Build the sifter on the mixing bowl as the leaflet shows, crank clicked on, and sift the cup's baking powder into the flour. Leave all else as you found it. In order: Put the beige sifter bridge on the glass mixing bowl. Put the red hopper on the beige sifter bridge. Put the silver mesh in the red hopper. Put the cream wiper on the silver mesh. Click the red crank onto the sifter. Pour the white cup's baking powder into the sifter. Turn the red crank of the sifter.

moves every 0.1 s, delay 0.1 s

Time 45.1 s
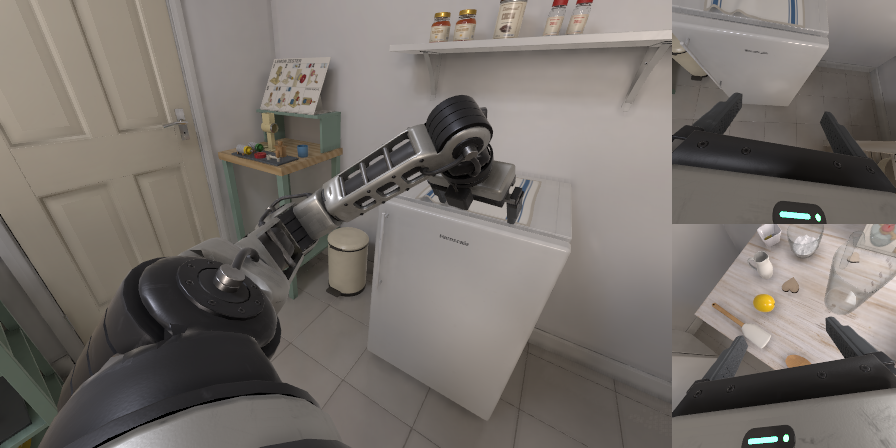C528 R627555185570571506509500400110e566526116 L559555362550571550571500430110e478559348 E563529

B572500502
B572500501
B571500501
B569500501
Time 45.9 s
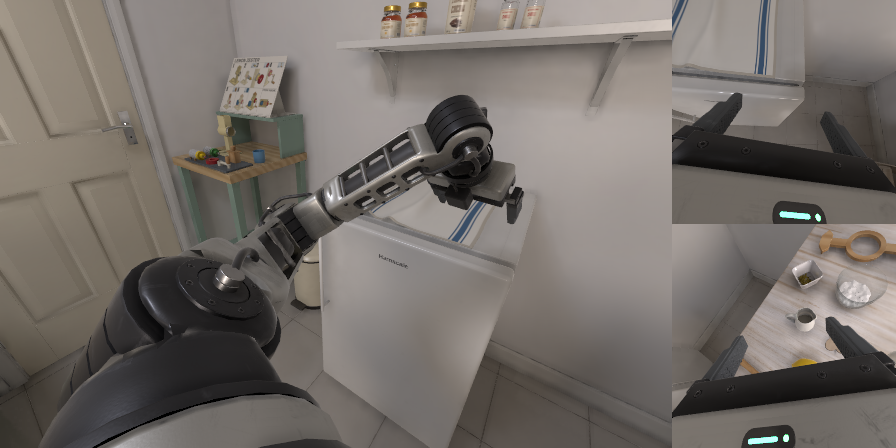C528 R627555185570571506509500400110e563526115 L559555362550571550571500430110e475559346 E563529

B548500501
B542500501
B536500501
B529500501
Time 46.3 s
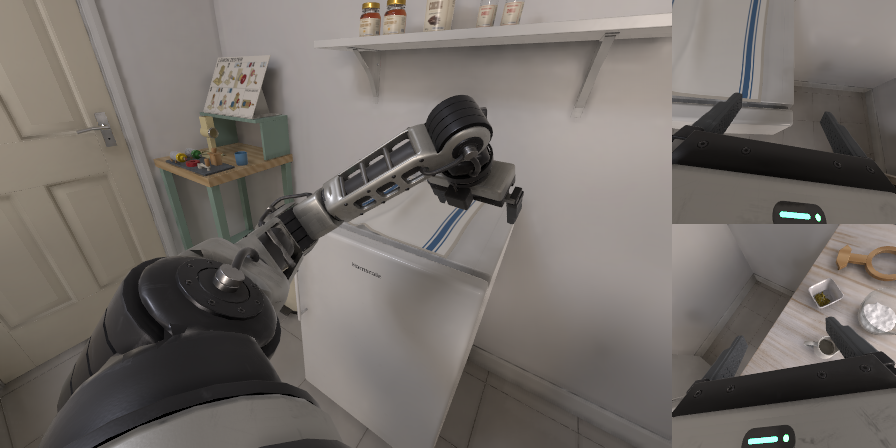C528 R627555185570571506509500400110e563526115 L559555362550571550571500430110e475559346 E563529

B522500500
B515500500
hold
B501500499
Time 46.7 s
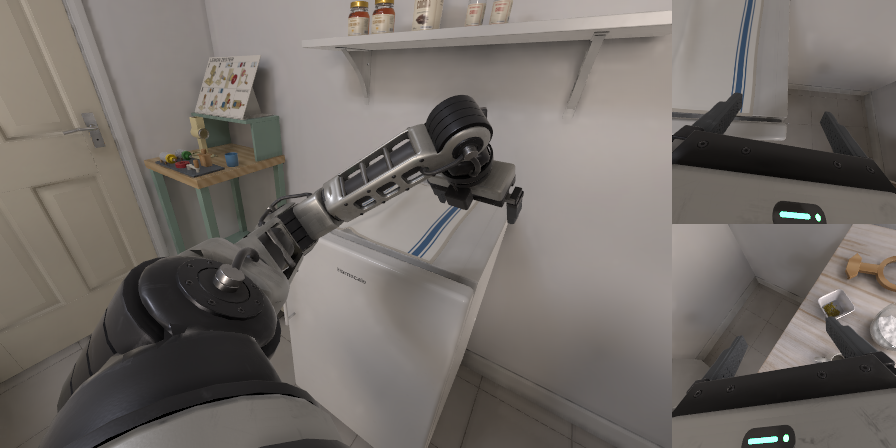C528 R627555185570571506509500400110e563526115 L559555362550571550571500430110e475559346 E563529

B500500494
B501500488
B501500482
B502500477
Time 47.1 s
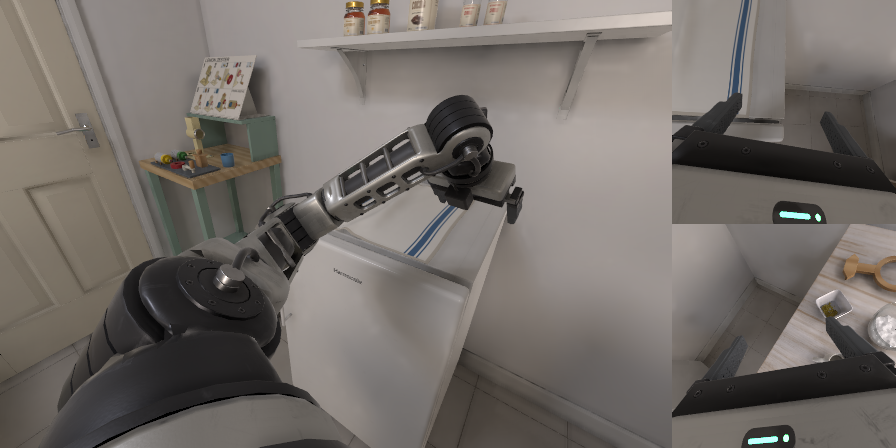C528 R627555185570571506509500400110e563526114 L559555362550571550571500430110e476559347 E563529

B502500472
R500500499 L501500500 B502500466
B502500461
B503500456
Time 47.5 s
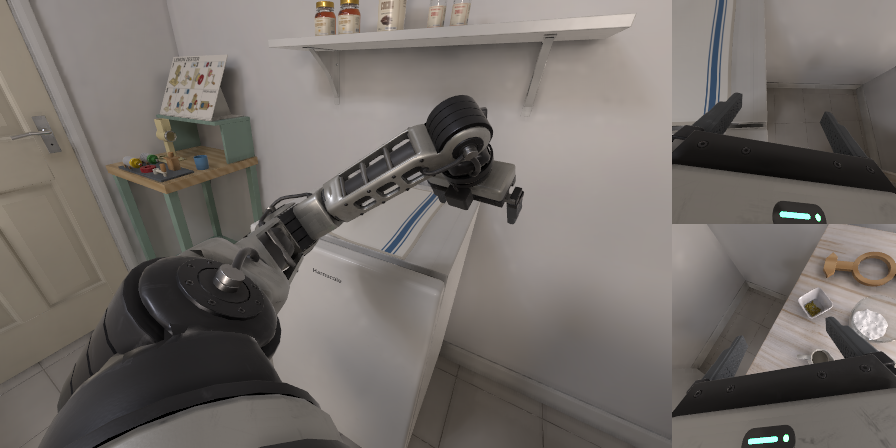C528 R627555185570571506509500400110e563527114 L559555362550571550571500430110e475559346 E563529

L501500500500501500500 B503500452
B503500447
R500500499500501500500 L500500499 B503500442
B503500438
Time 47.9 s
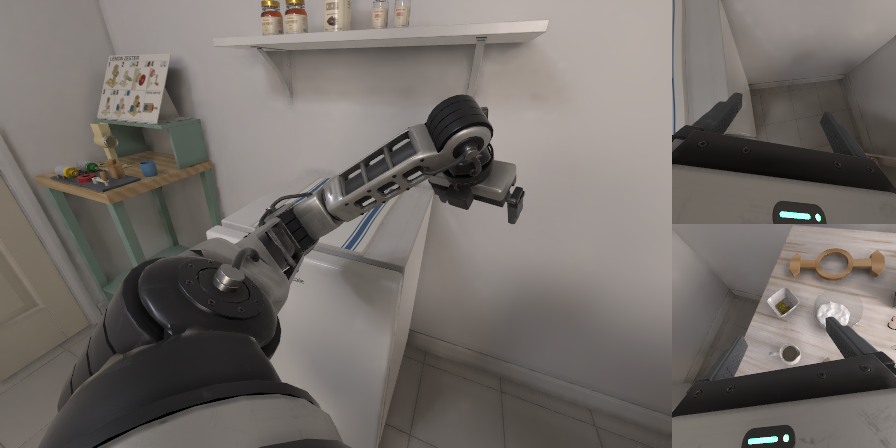C528 R627555185570571506509500400110e563527114 L560555362550571550570500429110e475559346 E563529

B503500434
B504500431
B504499428
L501500500 B504499425
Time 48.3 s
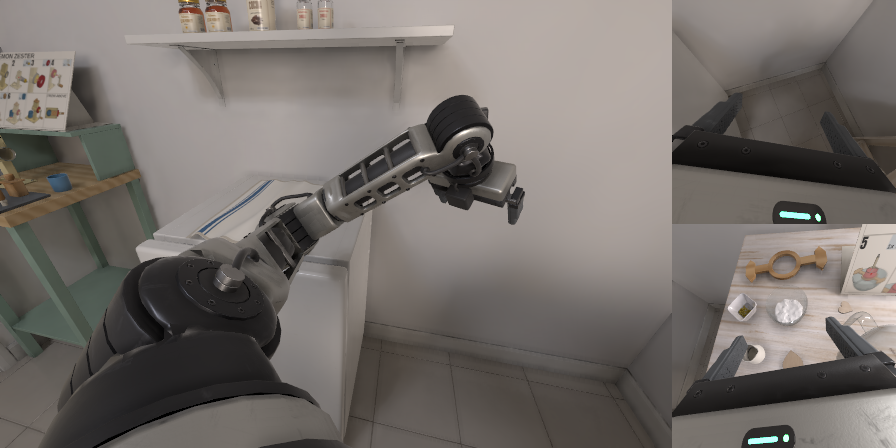C528 R627555185571571506508500400110e563527115 L560555362550571550570500429110e475559347 E563529

B504500422
B504500419
R500500500 B505500418
B505500416
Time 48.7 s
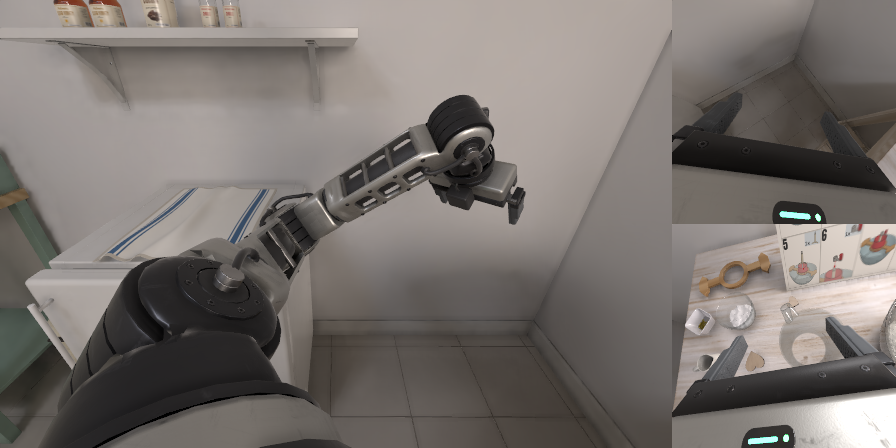C528 R627555185570571506508500400110e560527112 L560555362550571550570500429110e480559347 E563529

B505500415
B504499414
B504499414
B505499413
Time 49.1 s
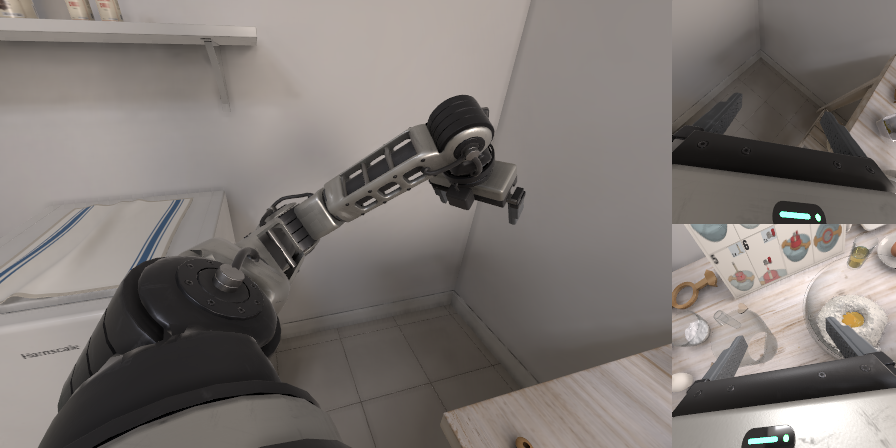C528 R627555185570571506508500400110e563527114 L560555362550571550571500429110e476559346 E563529

B505500414
R500500500 B505500414
B504500415
B504500417
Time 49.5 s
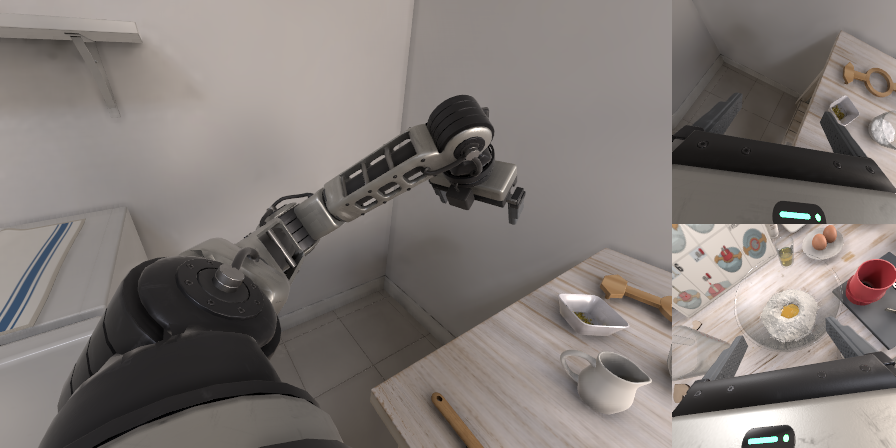C528 R627555185570571506508500400110e559527112 L560555362550571550571500429110e480559347 E563529

B504500419
B505499421
B505499423
B504500425
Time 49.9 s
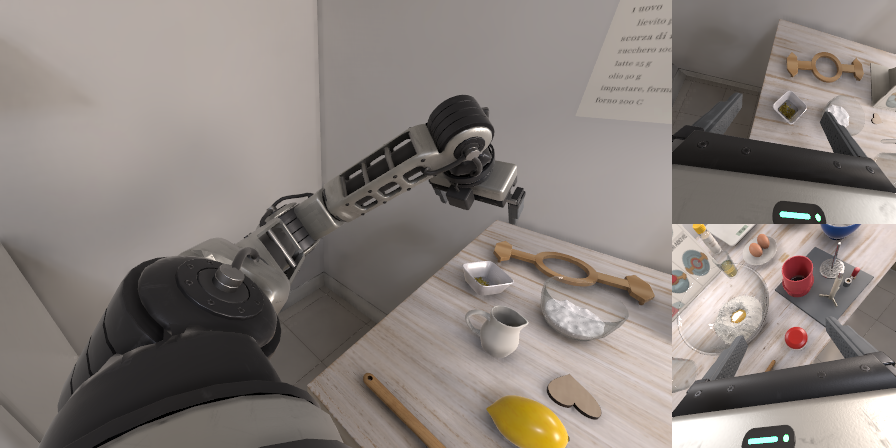C528 R627555184571571506508500400110e563527114 L560555362550571550571500429110e476559346 E563529

B503500428
B503500432
B504500436
B504500440
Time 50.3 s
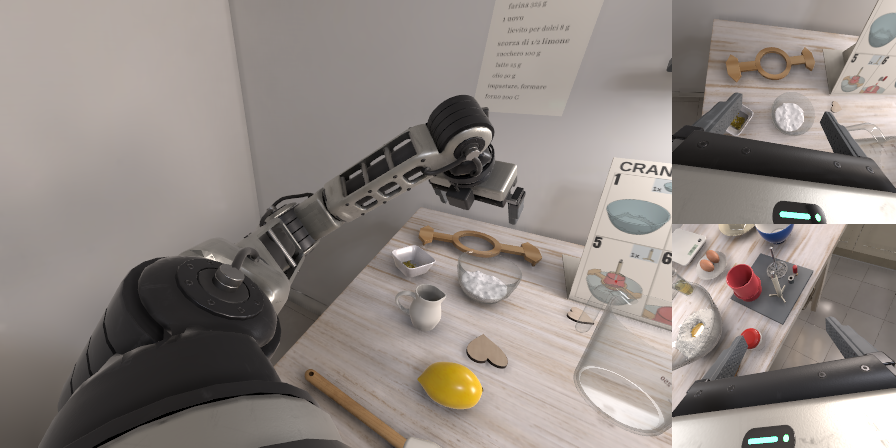C528 R627555184570571506508500400110e563527114 L560555362550571550571500429110e476559347 E563529

R500500501 B503500444
L499500500 B502500449
B502500453
B503500458
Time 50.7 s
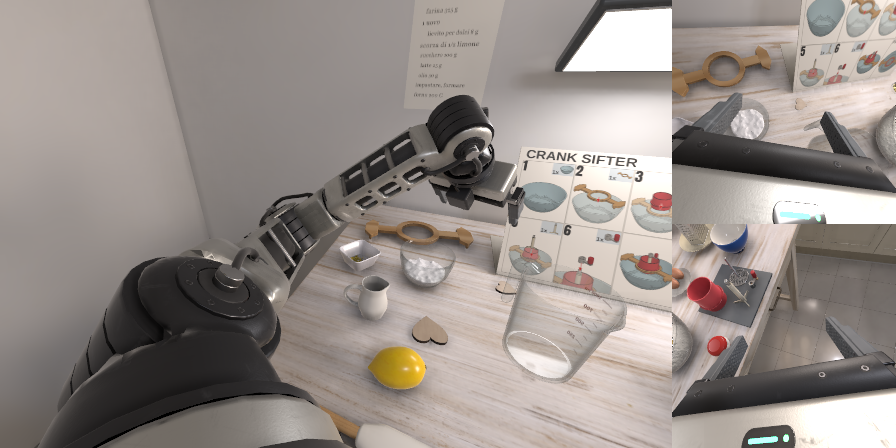C528 R627555185570571506508500400110e561527113 L560555362550571550571500429110e478559347 E563529

B503500463
R500500501 B502500468
B501500474
B501500479
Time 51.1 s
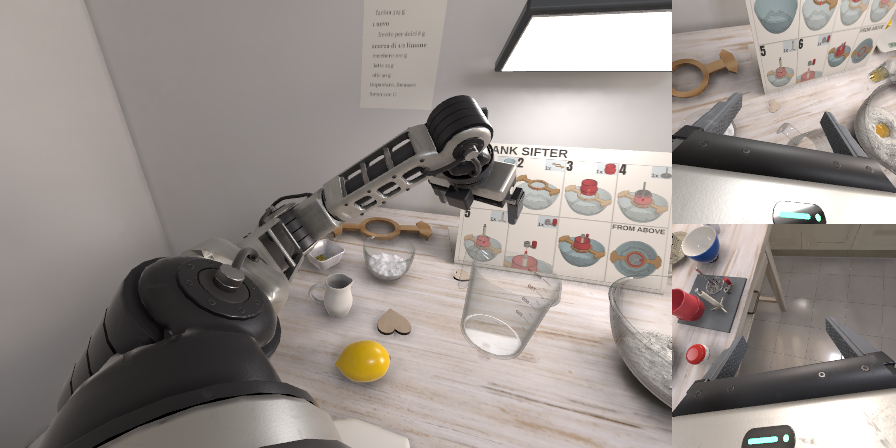C528 R627555185570571506508500400110e563527115 L559555362550571550571500429110e475559346 E563529

L499500501 B501500485
R501500501 B500500490
hold
hold
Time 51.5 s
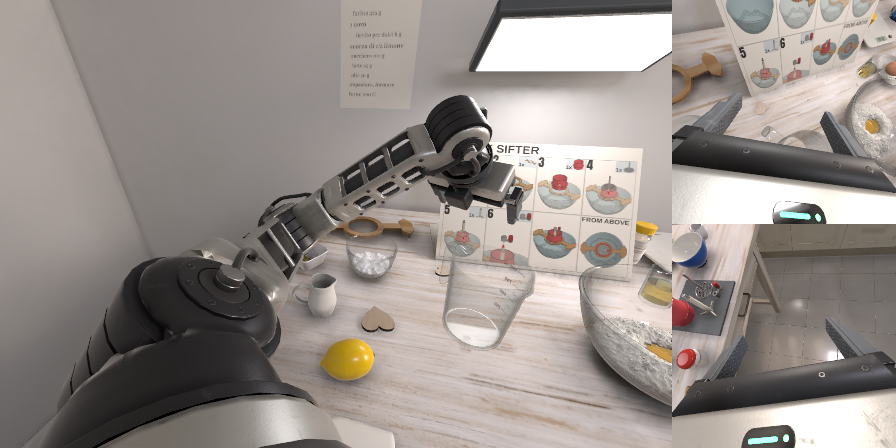C528 R627555185570571506508500400110e563526115 L559555362550571550570500429110e475559347 E563529

hold
hold
hold
L496502504500500500460
L491504510500500500460
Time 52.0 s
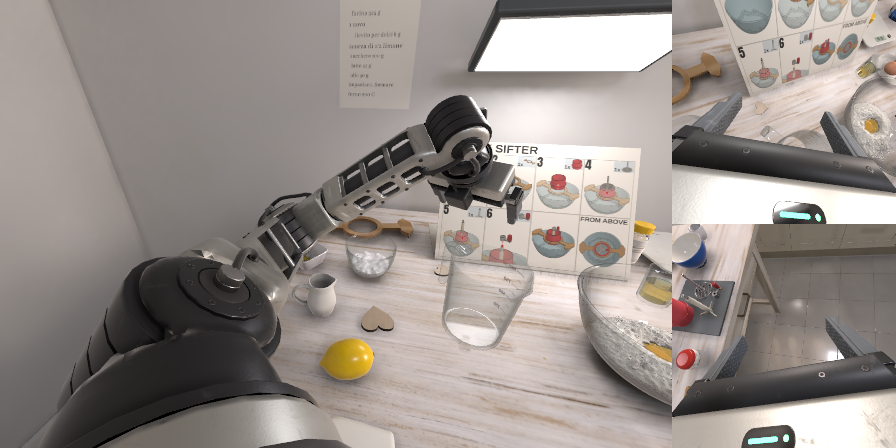C528 R627555185570571506508500400110e563526115 L559555362550571550570500429110e475559347 E563529

L483508519500500500460
L477512527500500500470
L471514534
L468515536
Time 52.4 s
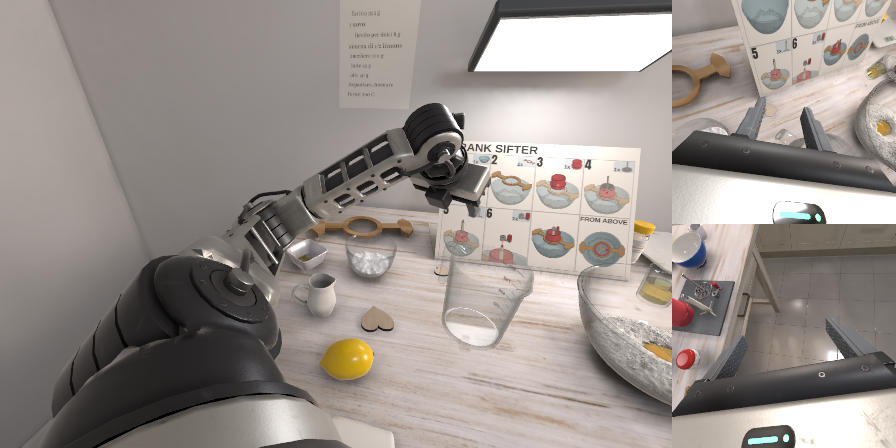C528 R627555185570571506508500400110e563526115 L554558368550571550570500429049e464557347 E563529

L472512531e454462494
L479509524e465442493
L483509519499500501500e474430491
L481509521
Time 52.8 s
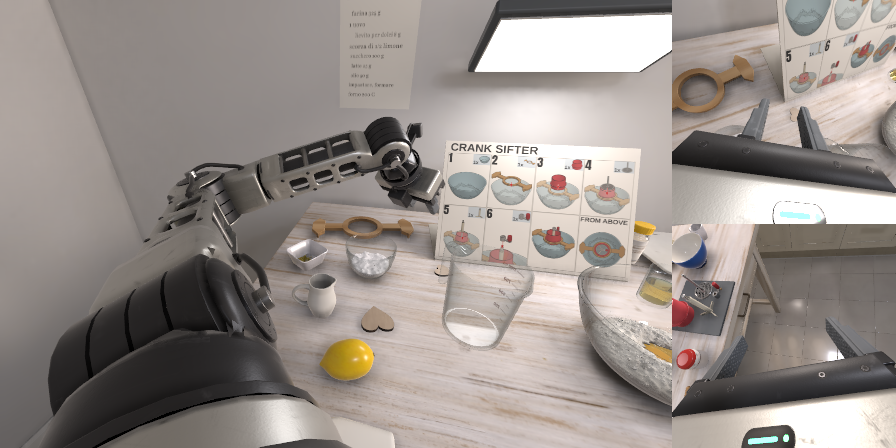C528 R627555185571571506508500400110e563526115 L541564383550571550571500429040e444541344 E563529

L473511531
L467515537
L465516539
L466516539
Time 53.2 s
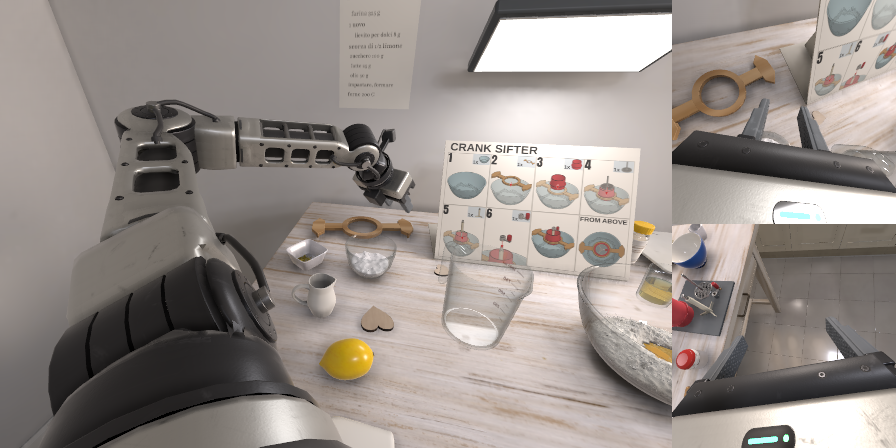C528 R627555185570571506508500400110e563526115 L530569396550572549570500429040e438521339 E563529

L466516539
L466517539
L466517539
L467516538
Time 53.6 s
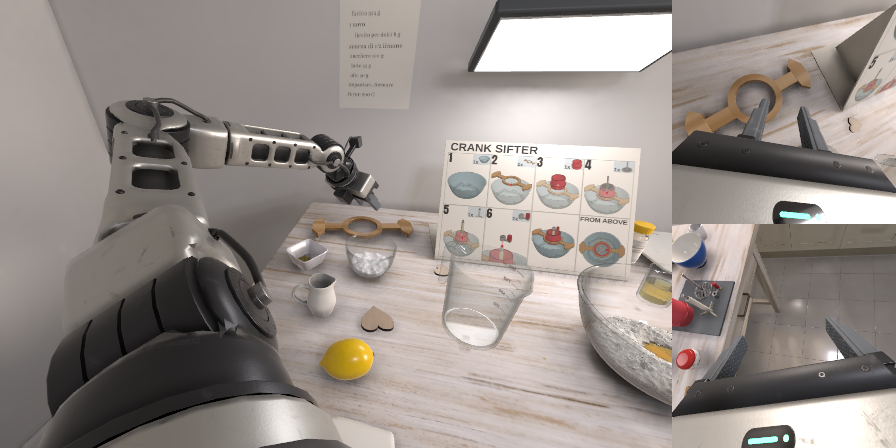C528 R627555185570571506508500400110e563526115 L515576413550572549570500429040e436521338 E563529

L471515534
L475512528
L482508520
L489505512
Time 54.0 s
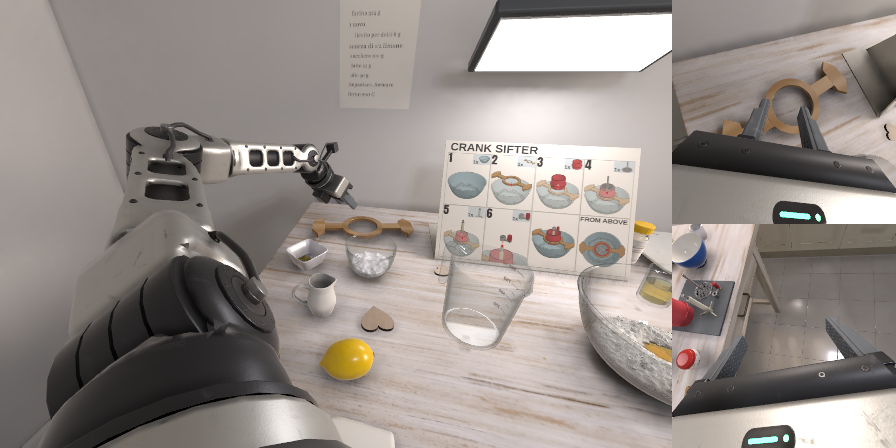C528 R627555185570571506508500400110e563526115 L503582427550572549570500429040e437529341 E563529

hold
L499501501
hold
hold
hold
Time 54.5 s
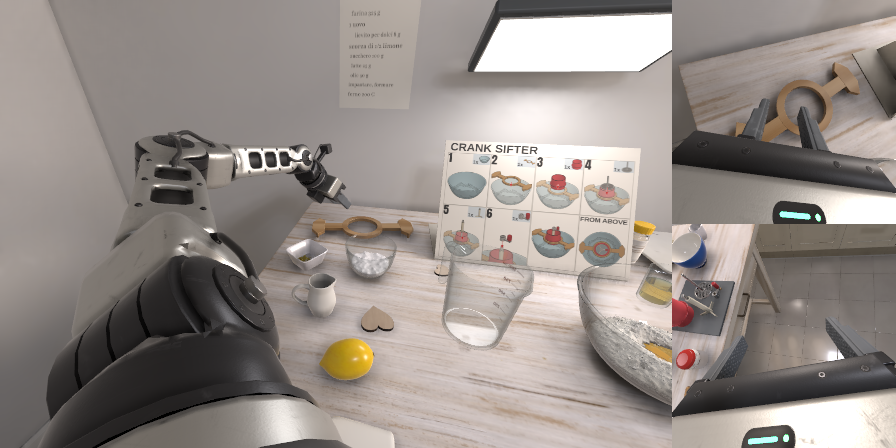C528 R627555185570571506508500400110e563526115 L500584431549572549570500429040e438531341 E563529

L502504502
L504510505
L508518508
L510524511
L511528512499499500500
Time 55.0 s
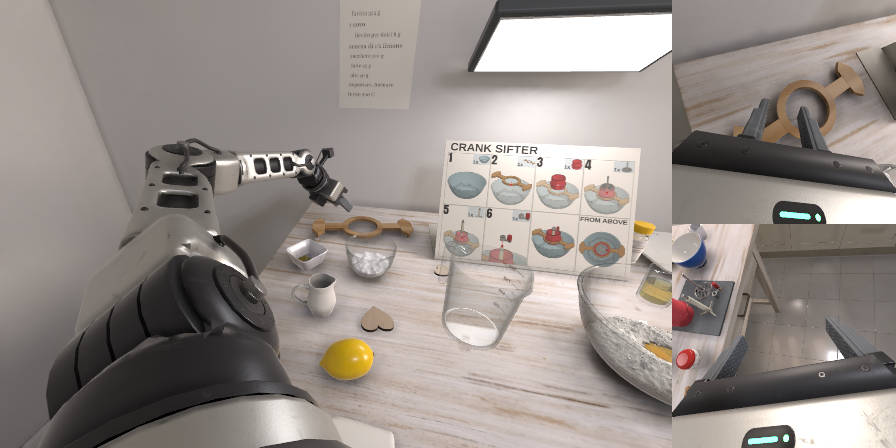C528 R627555185570571506508500400110e563526115 L502588433549572549570500429040e441536343 E563529

L511528512
L509523509
L505518506
L502511504
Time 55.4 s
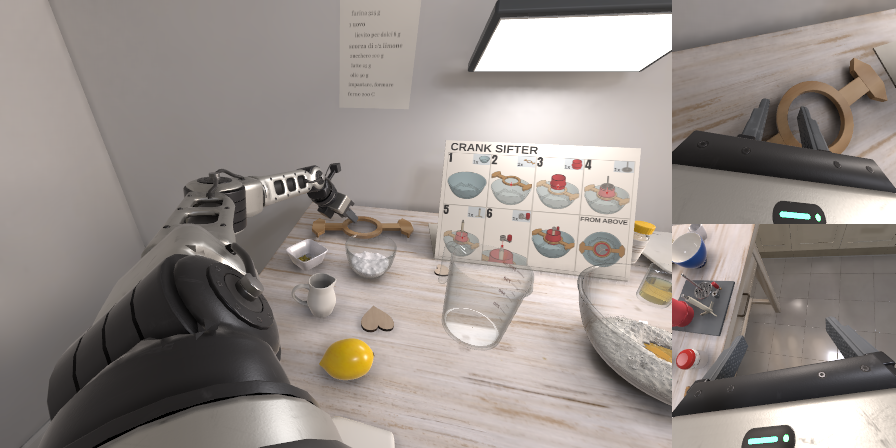C528 R627555185570571506508500400110e563526115 L506599437549572548571499429040e450548346 E563529

L501507502
hold
hold
L500500500500500500460
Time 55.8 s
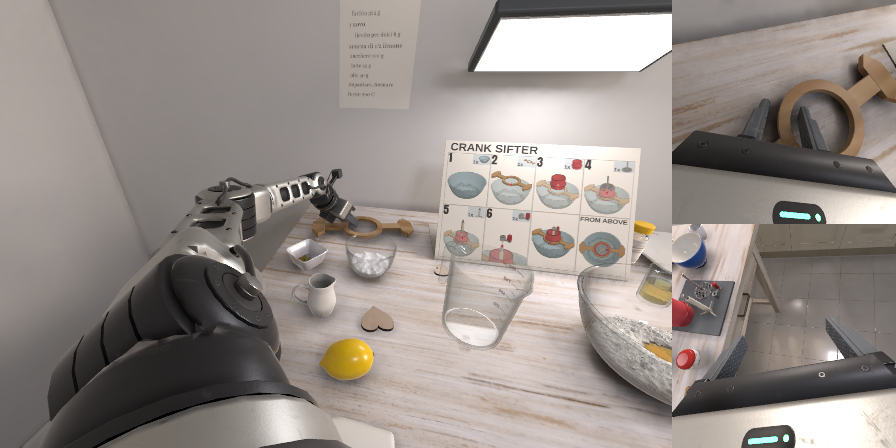C528 R627555185570571506508500400110e563526115 L507603438549572549571499430040e452550346 E563529

hold
hold
hold
hold
hold
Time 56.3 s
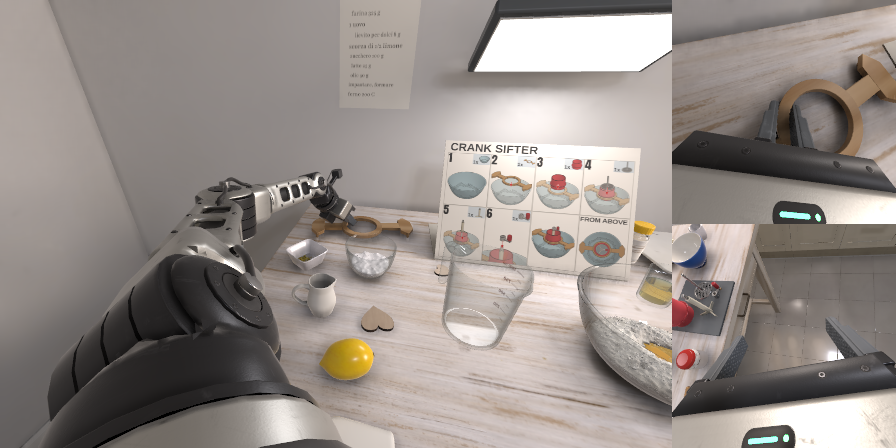C528 R627555185570571506508500400110e563526115 L507603438549572549571500430017e452550346 E563529

E493502
E474507
E445515
E413523
E384531
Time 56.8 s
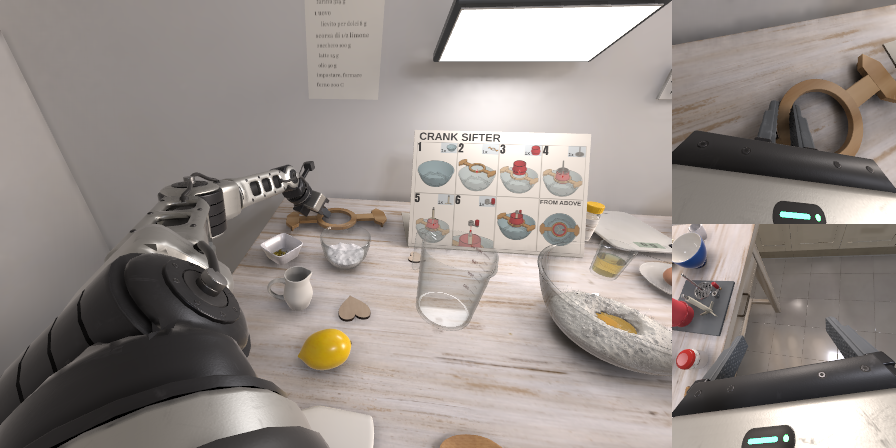C530 R631554204569571515522500402110e577525125 L478602438542572555580500440017e436549339 E555531

E362537
E348541
E345542
E352540
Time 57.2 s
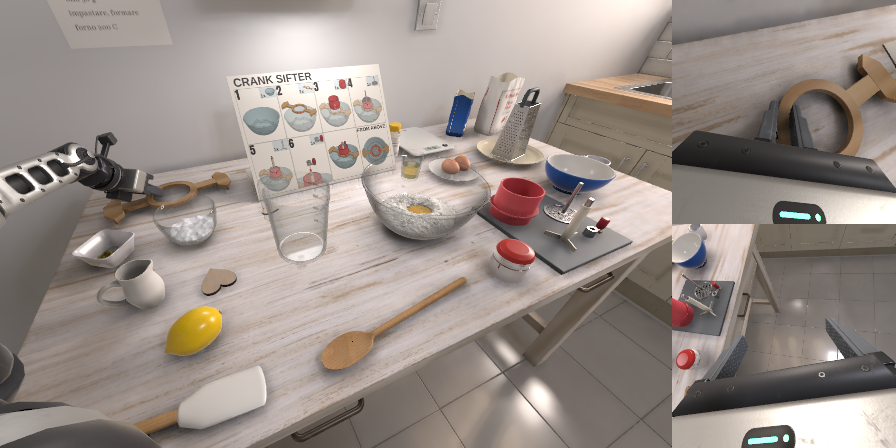C539 R620550284549571551572500431110e619521189 L362598394504572569600500494017e382545288 E522540

E368536
E393529
E426520
hold
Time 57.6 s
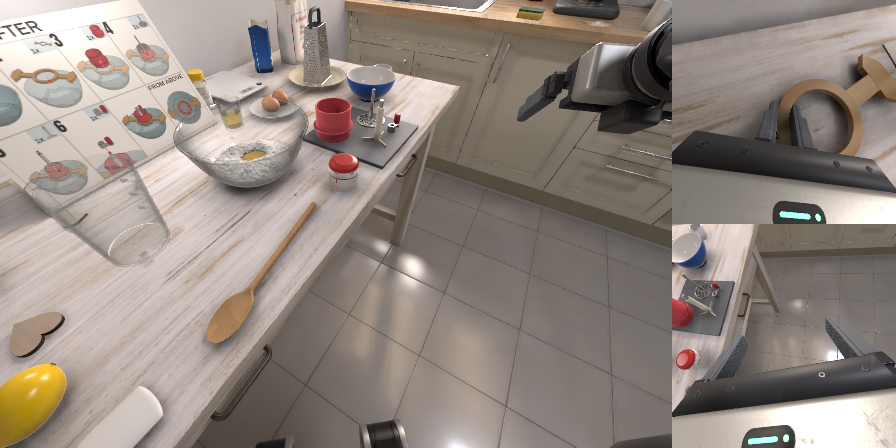C548 R570547343515571569598500479110e619517262 L293595300467572561588500548017e366542221 E490548

hold
hold
hold
hold
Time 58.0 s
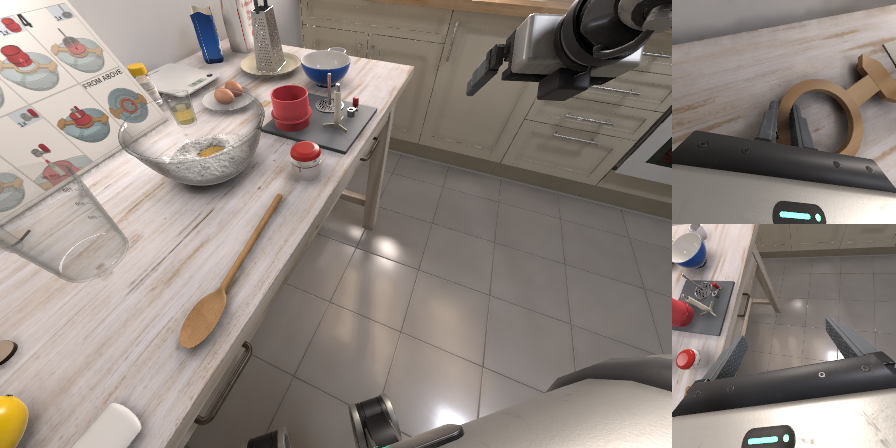C549 R559546350508571570599500489110e616517274 L287594281461572557583500556017e367541209 E484550

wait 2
L500496500
L501490500
L502478500
L504468501
L507459502
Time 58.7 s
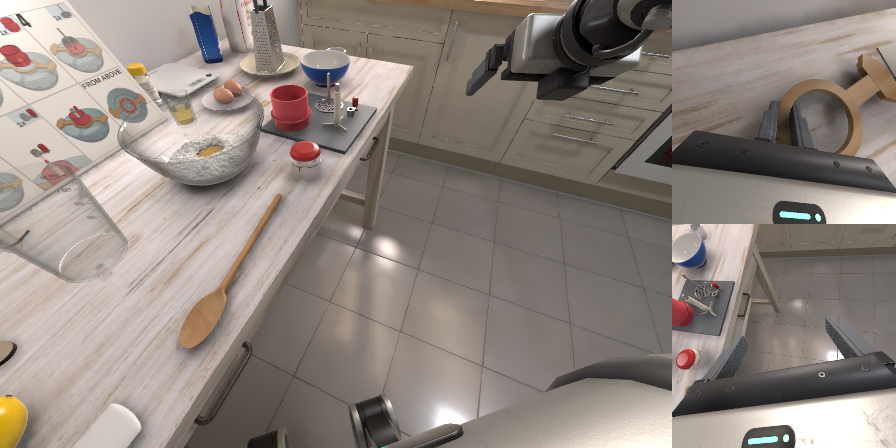C549 R559546350508571570599500489110e616517274 L288590281462572557583499556017e367539208 E484550

L511452502500500500500
L513448502
L513447502
L513448503
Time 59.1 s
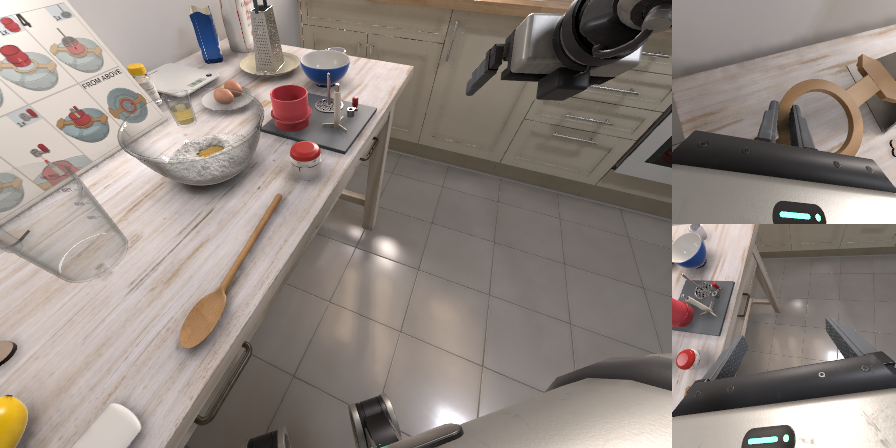C549 R559546350508571570599500489110e616517274 L292570282461572557583500556017e367531202 E484550

L514448503
L516449503
L518453504
L525463506500499500500
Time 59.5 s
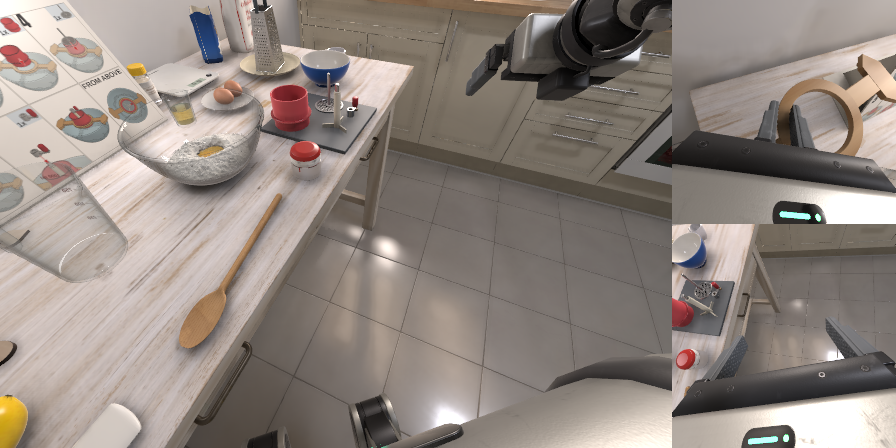C549 R559546350508571570599500489110e616517274 L298547283461572557583500556017e367528201 E484550

L534472507
L542482508
L549491510
L552496511500499499500
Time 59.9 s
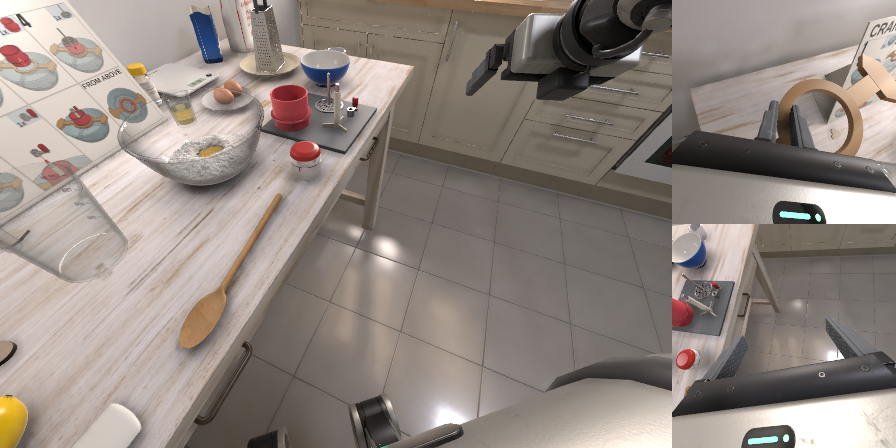C549 R559546350508571570599500489110e616517274 L312534285460572557582500557017e368526199 E484550

L553497511
L553497511
L553497510500500499500
L554496511500499499500
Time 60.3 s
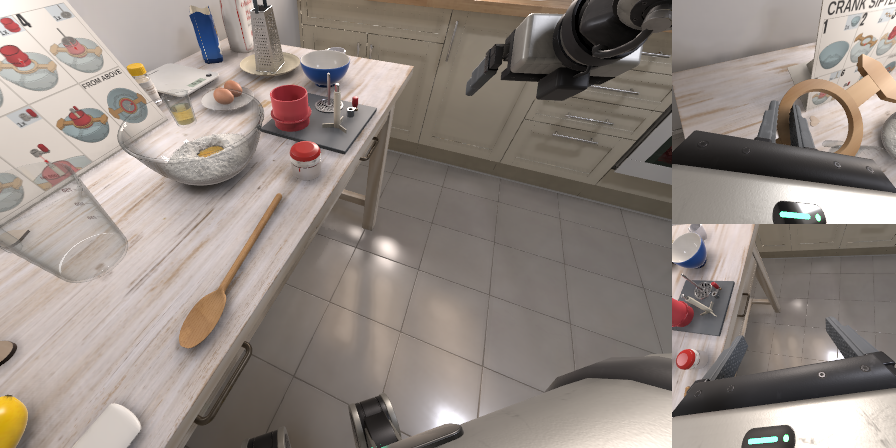C549 R559546350508571570599500489110e616517274 L335533290459572556581500558017e369523195 E484550

L553496511
L553496511500499500500
L552496511e494518540
L548496510
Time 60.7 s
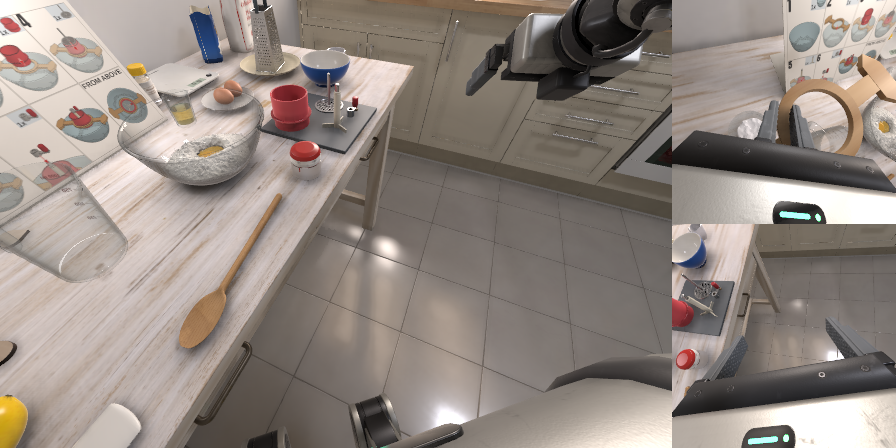C549 R559546350508571570599500489110e616517274 L358531294458572555580500560017e367529204 E484550

L541496509500500499500
L530498507
L519499504e501501518
L509500502500500500500e500498506
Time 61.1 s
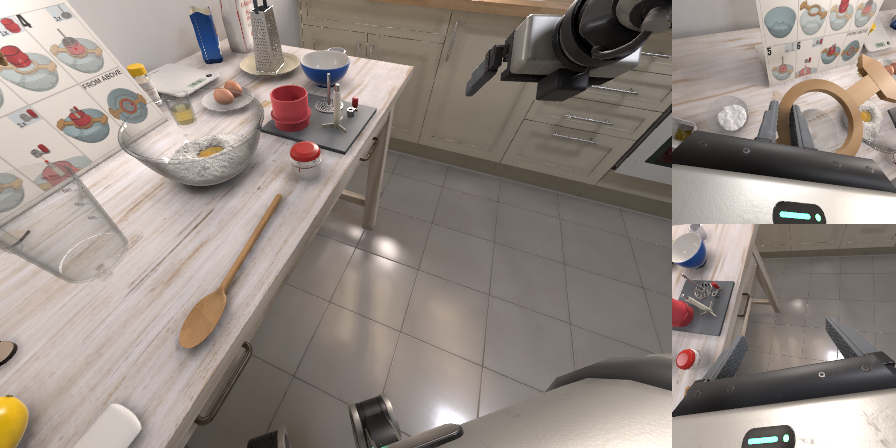C549 R559546350508571570599500489110e616517274 L375529298458572555580500560017e367534220 E484550

hold
L500500500
hold
hold
B500500494
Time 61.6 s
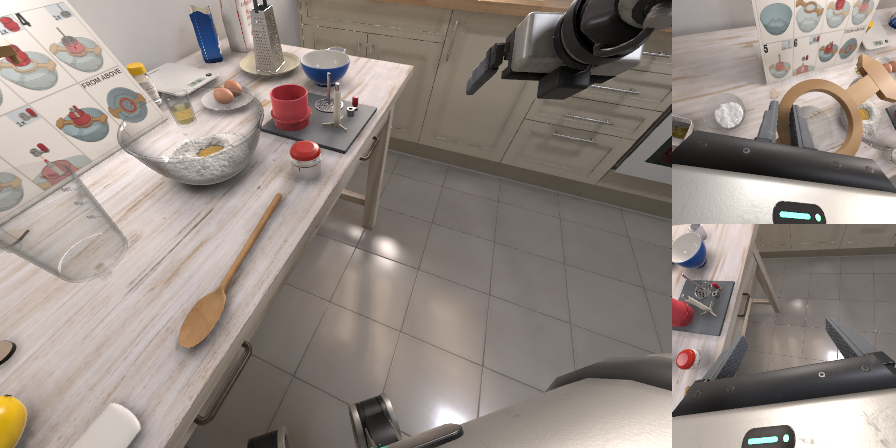C549 R559546350508571570599500489110e616517274 L377529298458572555580500560017e367533222 E484550

B500500484
B500500472
R501500500 L501500501 B500500461
B500500450
